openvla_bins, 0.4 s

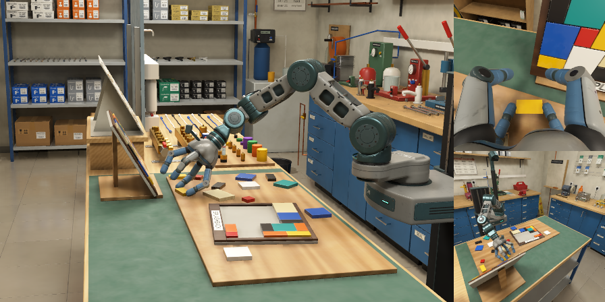R -152 91 1932, -67 71 -21, 6 34 94, 88, tips 0 -53 158, 54 0 158, 0 53 157, -53 0 157. Base. Camera 563, 1 -98 -22

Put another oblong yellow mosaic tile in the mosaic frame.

127 129 128 128 128 128 112 128 135 127 118 128 126 128 118 126 139 128 126 128 128 128
